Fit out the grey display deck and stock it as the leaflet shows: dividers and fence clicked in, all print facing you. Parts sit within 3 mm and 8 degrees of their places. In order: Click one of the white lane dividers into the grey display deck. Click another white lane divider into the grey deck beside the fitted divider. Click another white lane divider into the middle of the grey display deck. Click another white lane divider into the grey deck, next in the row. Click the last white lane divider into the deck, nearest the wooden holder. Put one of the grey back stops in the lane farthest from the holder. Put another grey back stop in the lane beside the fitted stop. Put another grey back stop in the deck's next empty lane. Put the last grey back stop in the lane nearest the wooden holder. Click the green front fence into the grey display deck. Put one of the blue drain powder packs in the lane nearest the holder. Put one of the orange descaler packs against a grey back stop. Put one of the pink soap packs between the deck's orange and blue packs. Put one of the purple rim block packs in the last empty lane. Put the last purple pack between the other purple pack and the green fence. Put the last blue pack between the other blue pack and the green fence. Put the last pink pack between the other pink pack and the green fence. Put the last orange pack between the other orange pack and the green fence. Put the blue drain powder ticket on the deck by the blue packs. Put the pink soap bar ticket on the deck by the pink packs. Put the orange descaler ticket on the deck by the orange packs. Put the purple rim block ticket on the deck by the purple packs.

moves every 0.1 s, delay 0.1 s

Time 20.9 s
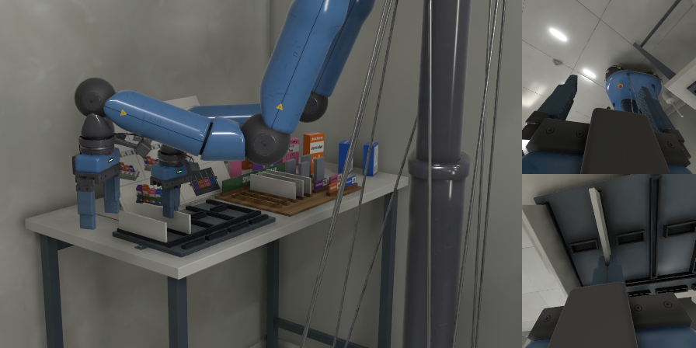C515 R443649726495600504563500578005e525578727 L422619623500600500525500597094e499579623

R501497500
hold
hold
R500497500500500500514
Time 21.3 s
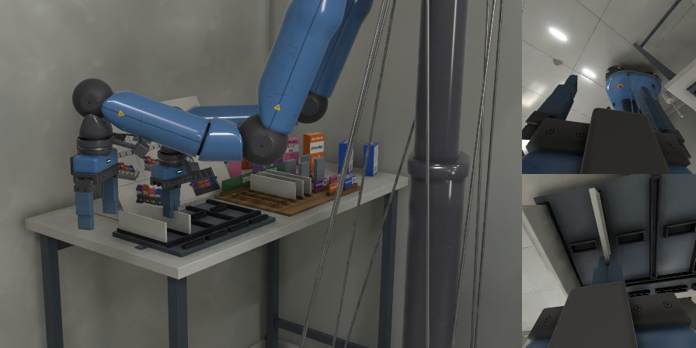C515 R443649726495600504563500578005e526578727 L421619623500600500525500597094e499579623

hold
hold
hold
hold
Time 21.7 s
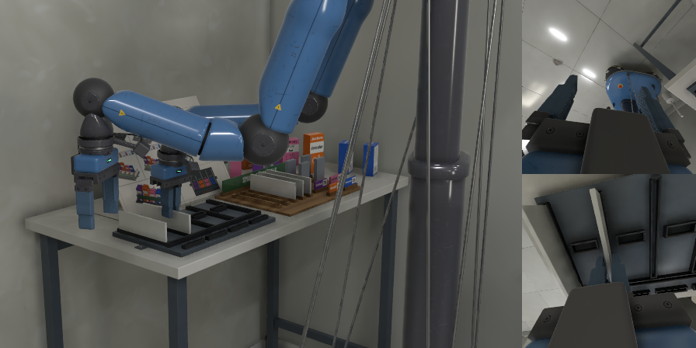C515 R443648726495600504563500578019e525578727 L421619623500600500525500597094e499579623

R501500500
R501499500
R501491500
R501483500
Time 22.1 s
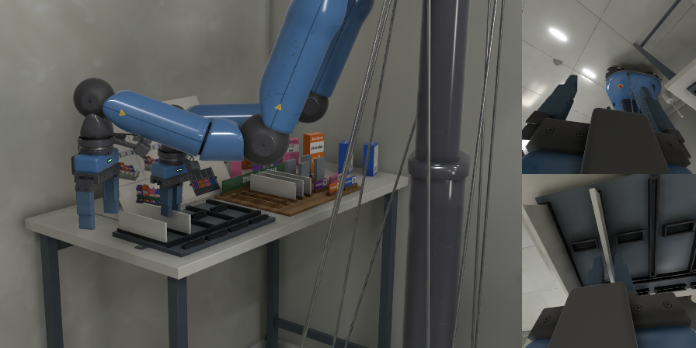C515 R444647726495600504563500578019e526578727 L421619623500600500525500597094e499579623

R503479504
R509479510
R518484521
R528489532
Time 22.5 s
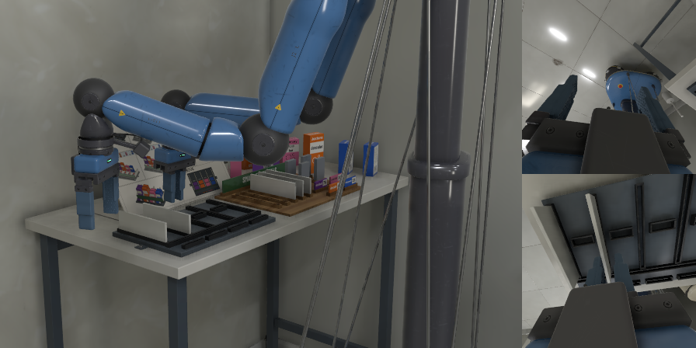C515 R448638731495600504563500578019e531580728 L421619623500600500525500597094e499579623

R536493540500500499500
R540495545499500498500
R541497548
R541498548500500499500
